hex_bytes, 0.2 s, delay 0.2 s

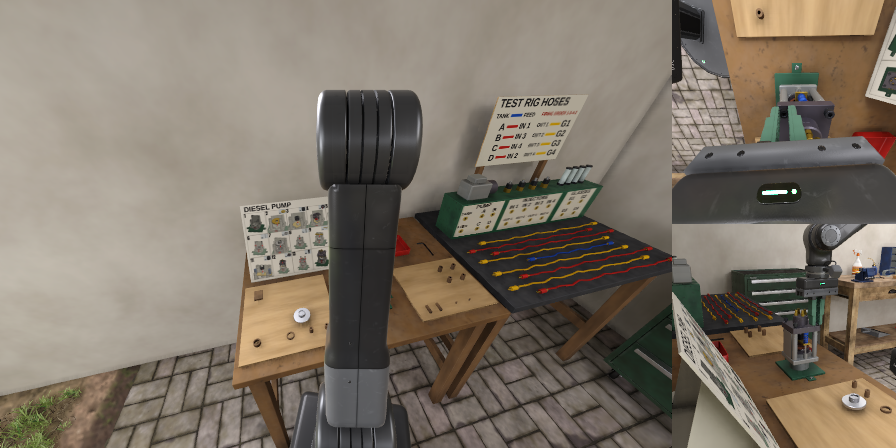R 98 539 521, 0 100 0, -32 0 95, 12. Base. Camera 700, 0 55 84, 100 0 0

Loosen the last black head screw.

8058087FD8127F5412C42800800800
